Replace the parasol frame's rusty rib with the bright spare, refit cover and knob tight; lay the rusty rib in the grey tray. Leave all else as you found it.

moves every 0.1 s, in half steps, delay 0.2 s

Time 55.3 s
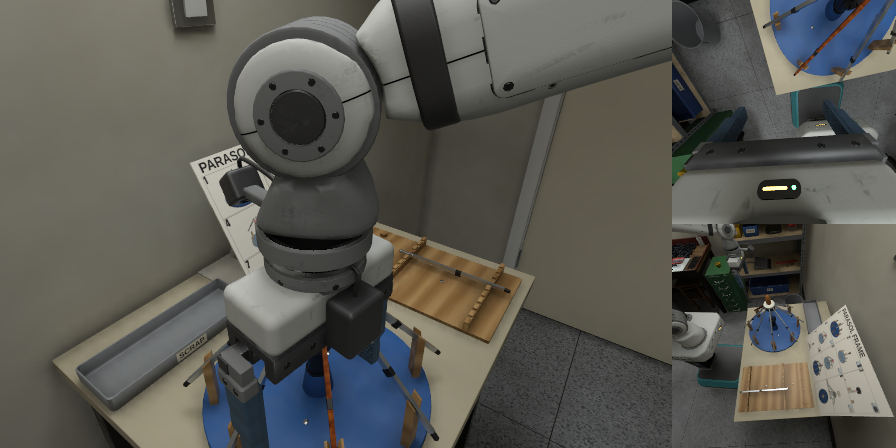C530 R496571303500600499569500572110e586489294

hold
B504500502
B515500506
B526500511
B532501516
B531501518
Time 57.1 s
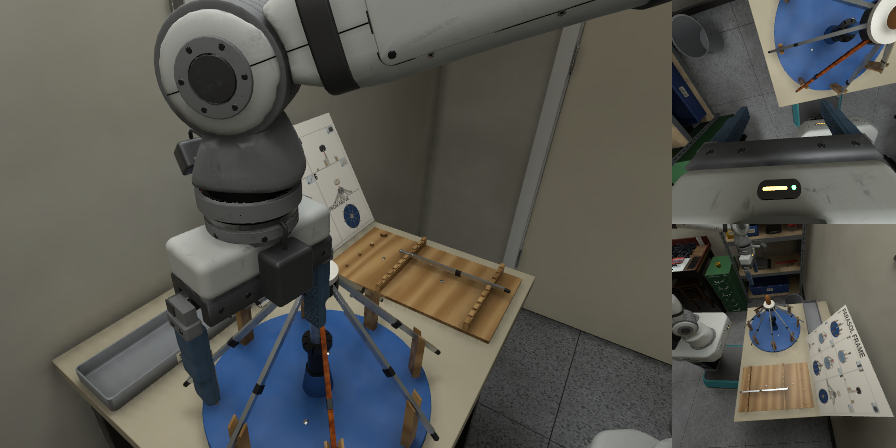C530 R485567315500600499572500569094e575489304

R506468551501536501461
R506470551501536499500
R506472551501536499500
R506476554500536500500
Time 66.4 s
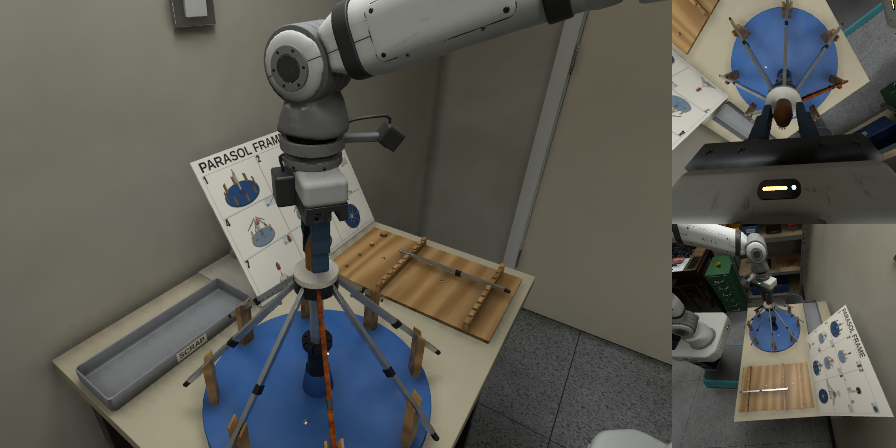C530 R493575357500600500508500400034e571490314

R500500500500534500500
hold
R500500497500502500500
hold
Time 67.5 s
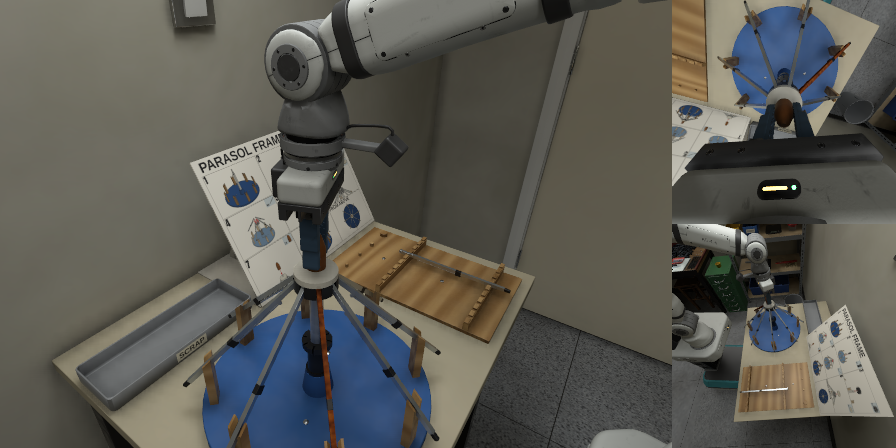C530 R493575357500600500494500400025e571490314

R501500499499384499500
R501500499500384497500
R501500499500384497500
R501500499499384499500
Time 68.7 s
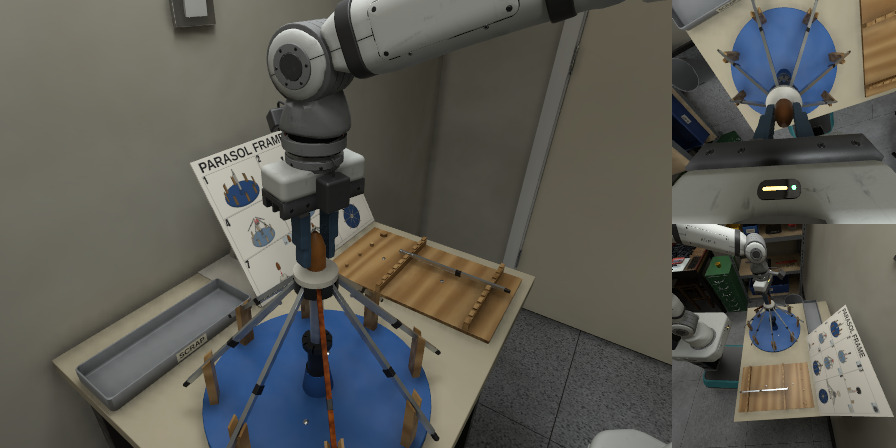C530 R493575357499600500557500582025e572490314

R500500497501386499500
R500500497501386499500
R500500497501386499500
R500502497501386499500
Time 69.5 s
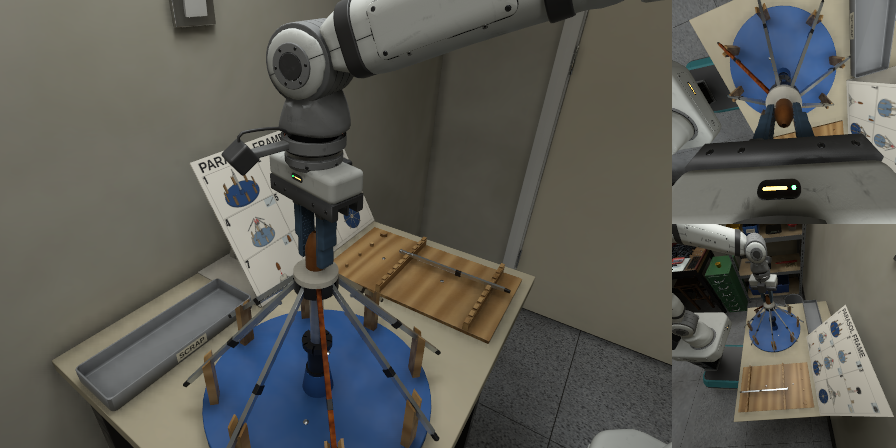C530 R493575357500600500419500559025e572490314

R500502497499386499500
R500502497499386499500
R500502497499386499500
R500502497500394497500
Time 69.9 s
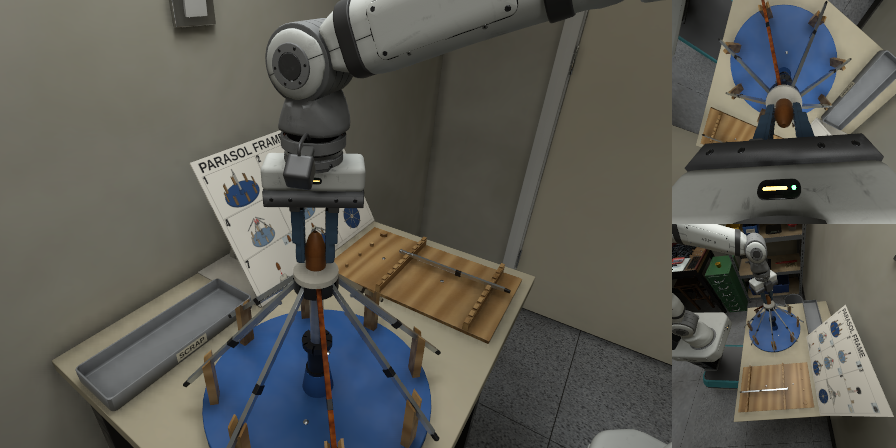C530 R493575357500600500404500471025e572490314

R501502499500428497500
R501502499499466499510
R501502499499490499509
hold
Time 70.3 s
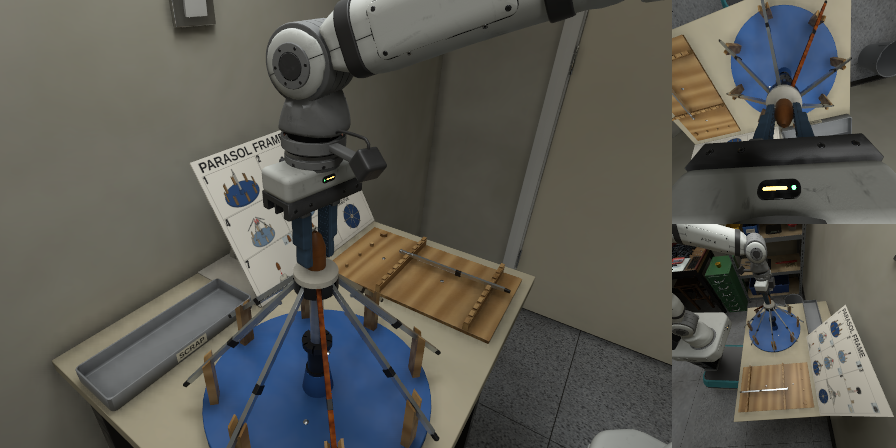C530 R493575357500600500432500427025e572490314

R500500500501500499500
R500500500500508500500
R500500500500546500500
R500498500500588500500
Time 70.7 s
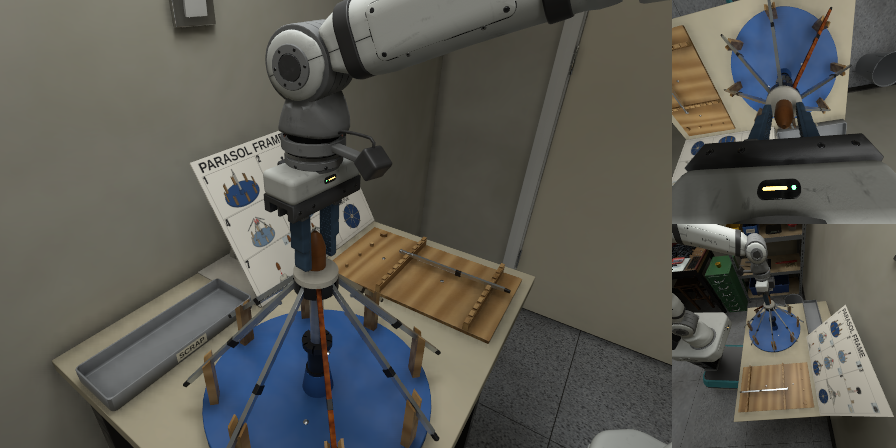C530 R493575357500600500433500425034e571490314

R500498500501608501500
R500500500501612501500
R500500500500614500500
R500500500500614500500
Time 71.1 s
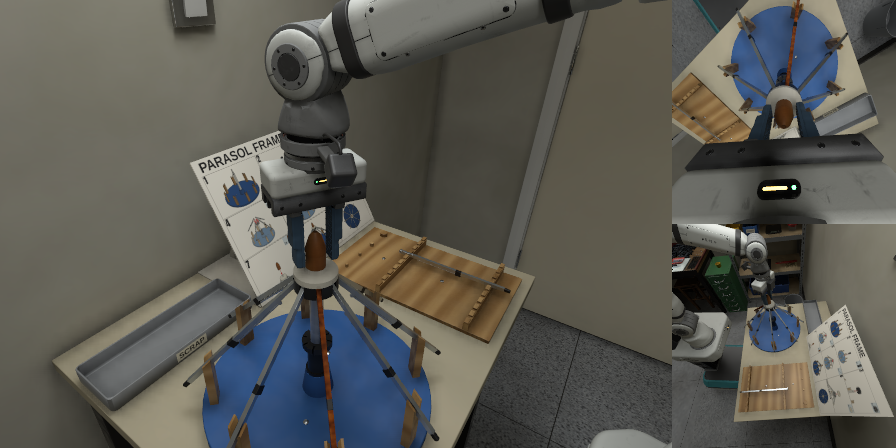C530 R493575357500600500402500478034e572490314

R500500500500614500500
R501500499501614501500
R500500500501614501500
R500498500499614501500
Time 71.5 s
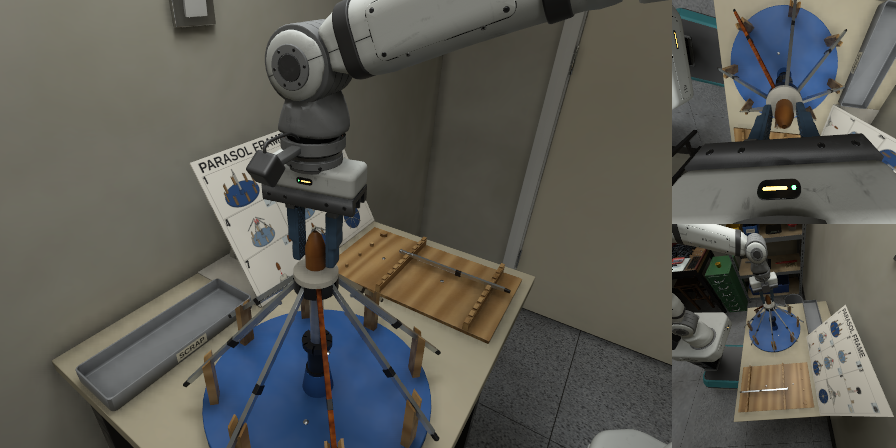C530 R493575357500600500418500557034e571490314

R500498500499614501500
R500500500500614500500
R500500500500614500500
R500500500500614500500
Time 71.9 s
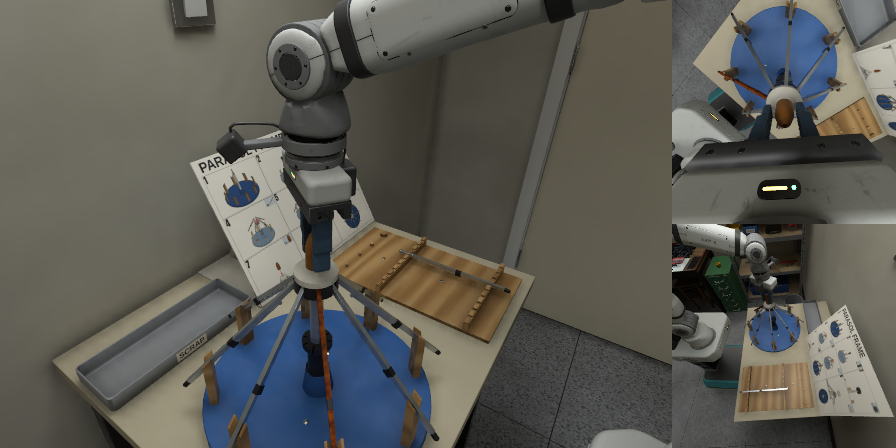C530 R493575357500600500486500599034e572490314

R500500500500614500500
R500500500501614501500
R500500500501614501500
R500500500500614500500
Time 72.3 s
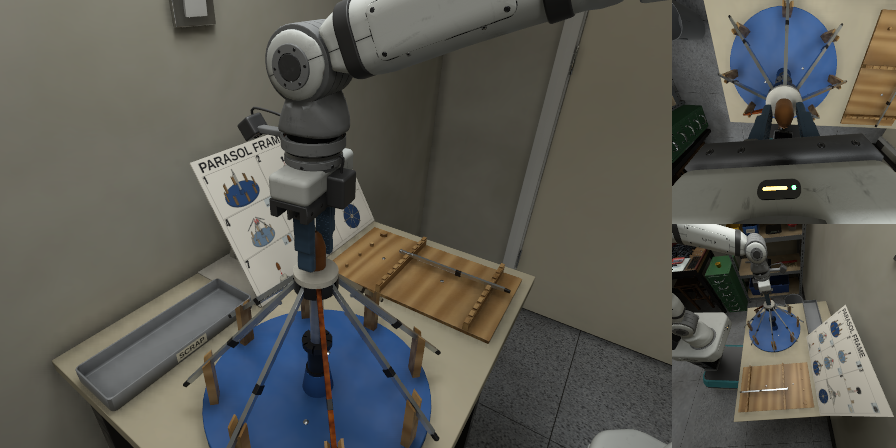C530 R493575357500600500571500570034e571490314

R500500500499614501500
R500500500500614503500
R501498499501612501500
R500498500500612500500
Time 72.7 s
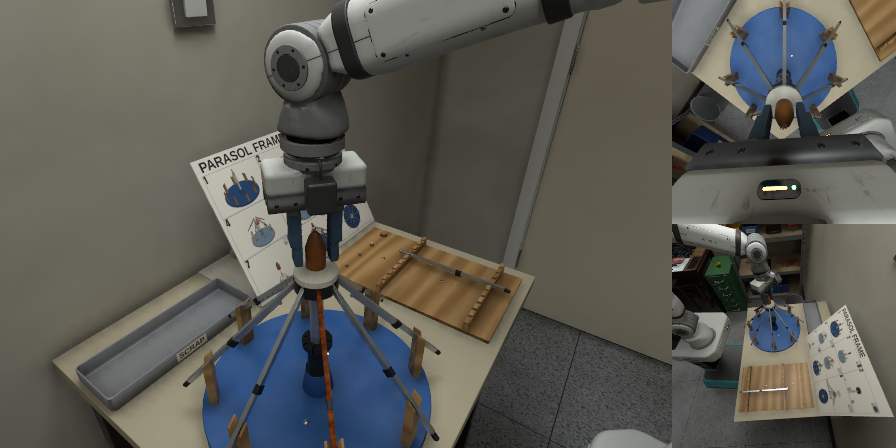C530 R493575357500600500600500495034e572490314

R500500500500614500500
R501500501500614500500
R500500500501614501500
R500500500501614501500
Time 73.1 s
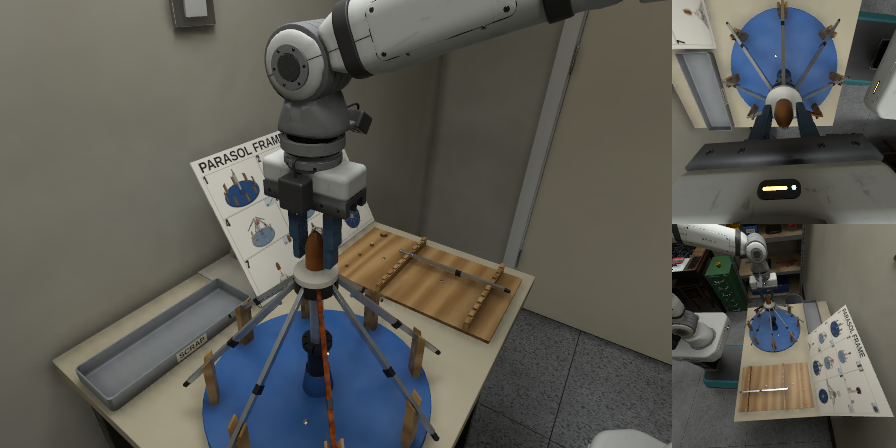C530 R493575357500600500572500431034e571490314

R501500499500614503500
R500500500499606501478
R500500500500572500500
R500500500500534500500
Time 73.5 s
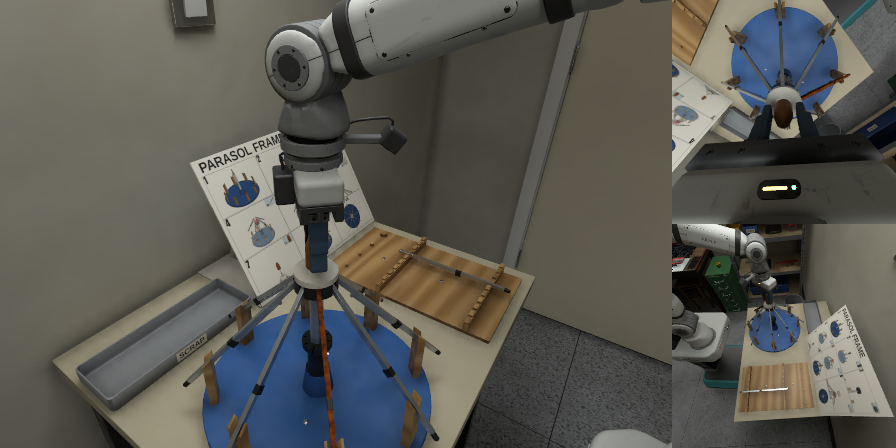C530 R493575357500600500498500400034e572490314

R501498499500510500500
hold
R501498499500500500500
hold
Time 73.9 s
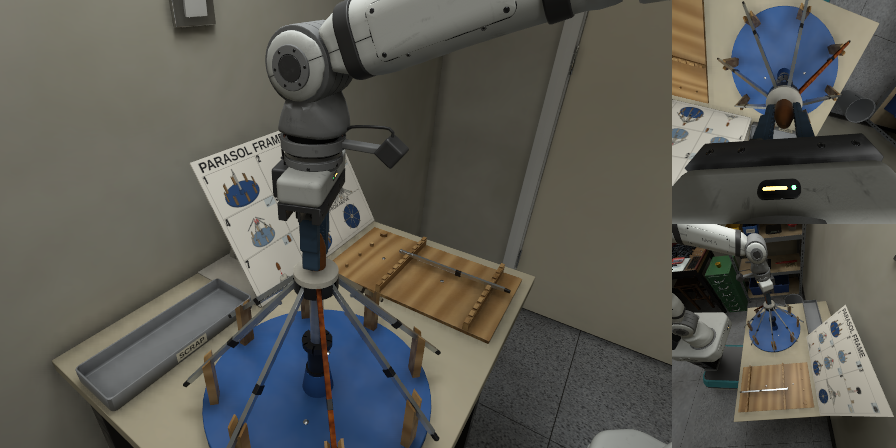C530 R493575357500600500474500403025e571490314

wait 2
R501498499500454500500
R501498499500408500500
R501498499500386500500
R501498499501384499500
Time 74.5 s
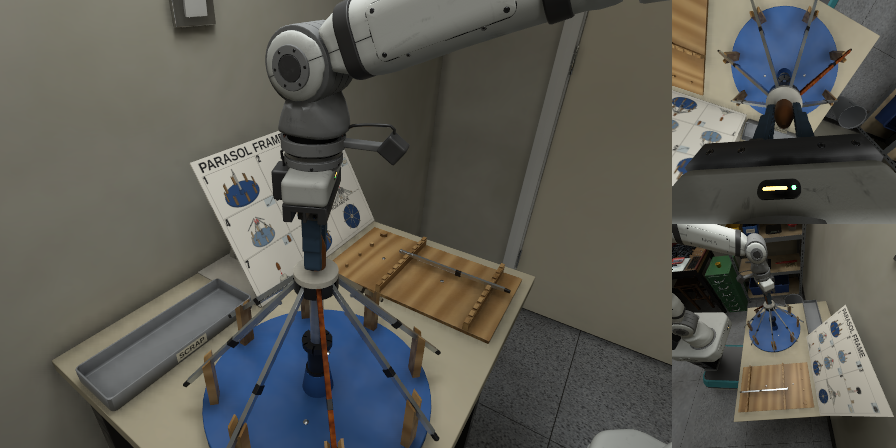C530 R493575357500600500505500400025e572490314

R501498499500384497500
R501498499500386497500
R501498499500386500500
R501498499499386499500
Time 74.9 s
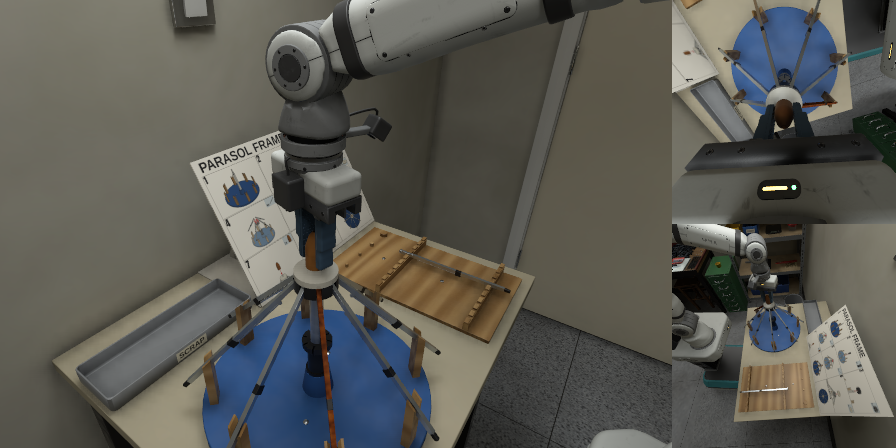C530 R493575357500600500583500444025e571490314

R501498499499386499500
R501498499499386499500
R501500499500386497500
R501500499500386497500
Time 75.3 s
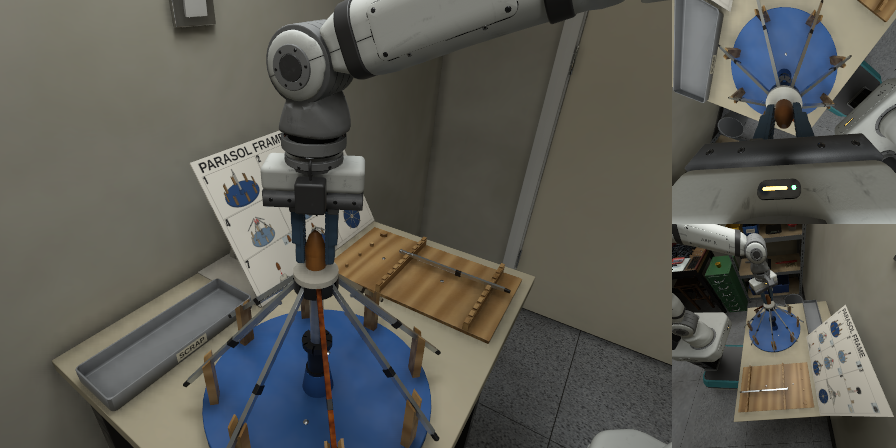C530 R493575357499600500599501513025e572490314

R501500499500386497500
R501500499500386497500
R501500499500386497500
R501500499501386499500
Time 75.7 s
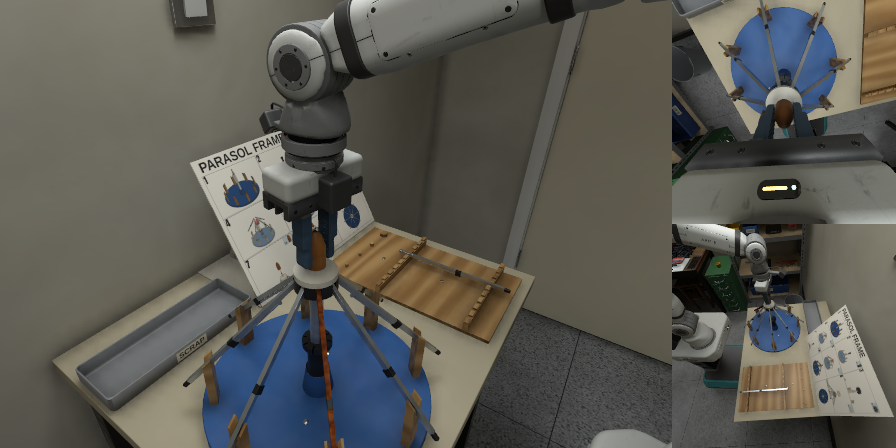C530 R493575357499600500558501582025e572490314

R501500499501386499500
R501500499501386499500
R501500499501386499500
R501500499501386499500
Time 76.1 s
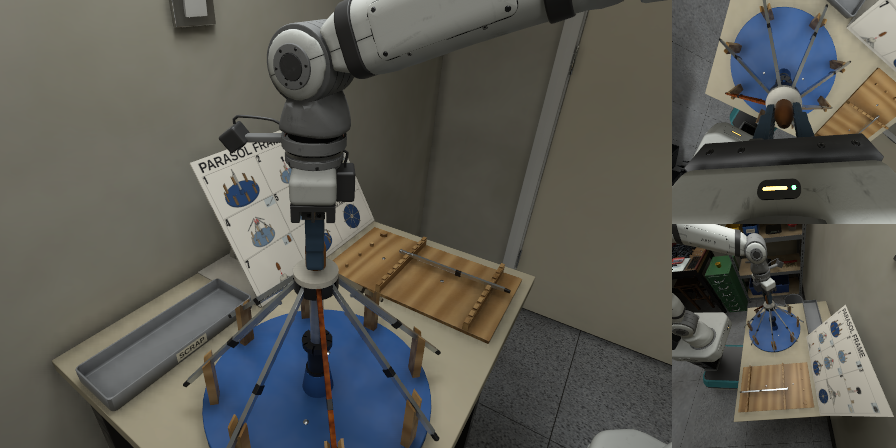C530 R493575357499600500479500598025e572490314

R501500499501386499500
R501500499501386499500
R501500499501386499500
R501500499501386499500
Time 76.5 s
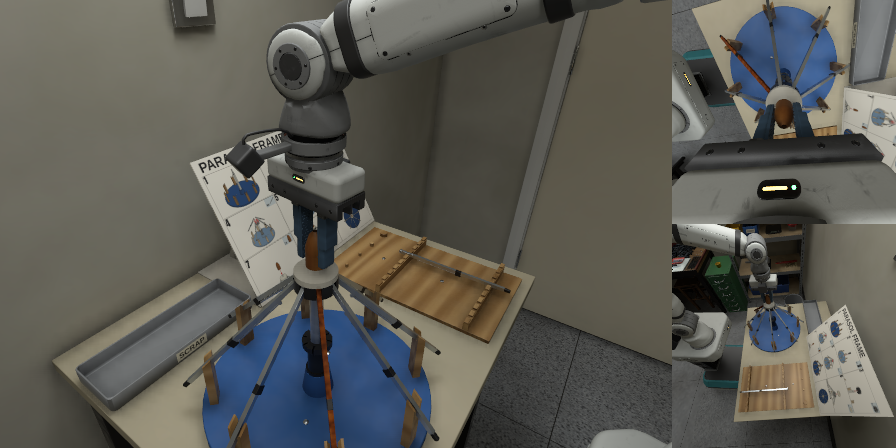C530 R493575357500600500414500551025e572490314

R501500499501386499500
R501500499501386499500
R501500499500386497500
R501500499500394497500
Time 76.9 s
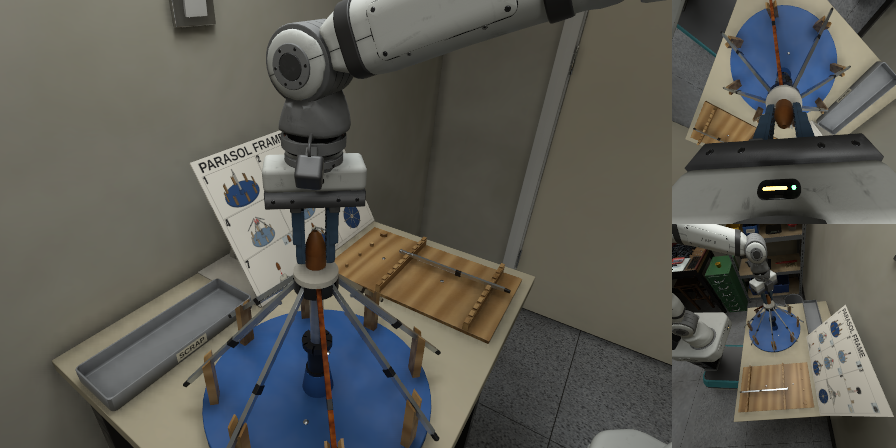C530 R493575357500600500404500471025e572490314

R501500499500428497500
R501500499500466500510
R501500499500488500509
hold
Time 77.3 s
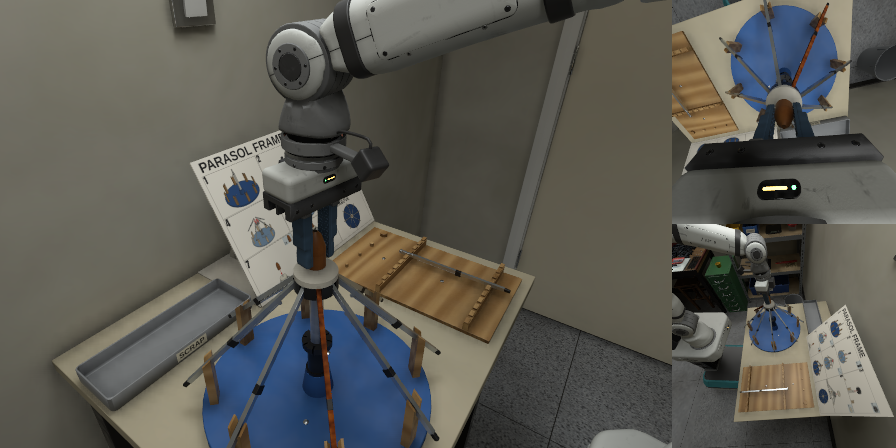C530 R493575357499600500433499426027e572490314

hold
R500500500501508499500
R500500500500546500500
R500500500500588500500
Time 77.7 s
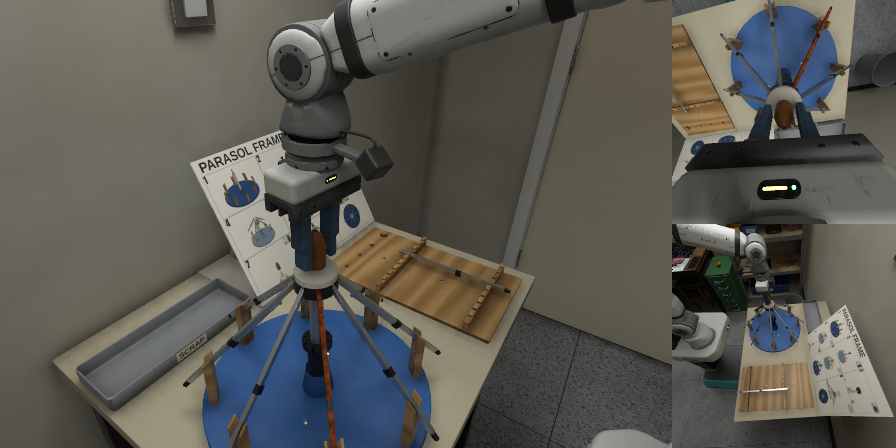C530 R493575357500600500432500426034e572490314

R500500500500610500500
R500500500500614500500
R500500500500614500500
R500500500500614500500
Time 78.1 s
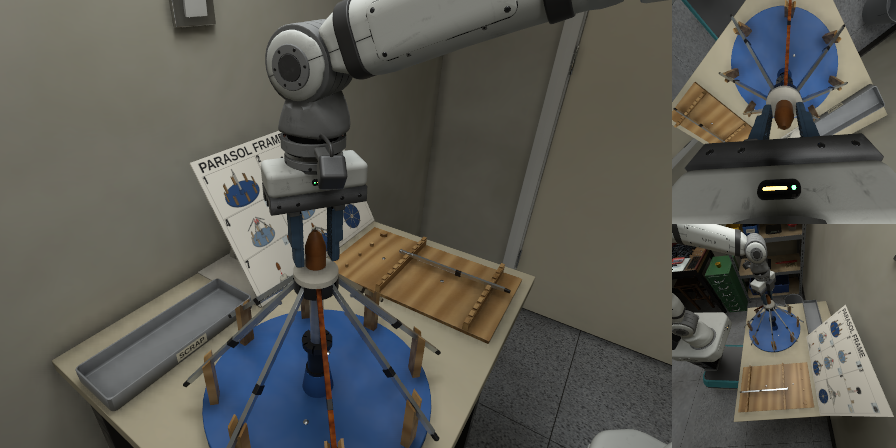C530 R493575357500600500400500499034e571490314

R500500500501614501500
R500498500501614501500
R500498500500614500500
R500500500499614501500
